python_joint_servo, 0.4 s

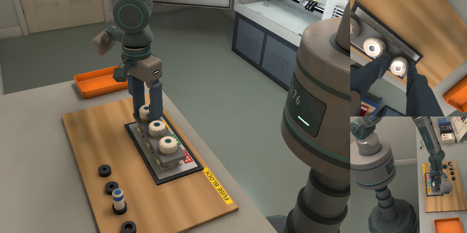R joints 14 50 110 0 21 130, 521 -125 77, 0 0 -100, 59 -81 0, 43. Torso joints 327. Camera 569 567 566, -15 -79 -60, -98 19 0
arm.servo_j([0.250, 0.872, 1.912, 0.001, 0.359, 2.262])
arm.gripper.move(0.043)
torso.move(0.327)

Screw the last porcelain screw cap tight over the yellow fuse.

arm.servo_j([0.213, 0.878, 1.894, -0.015, 0.372, 1.466])
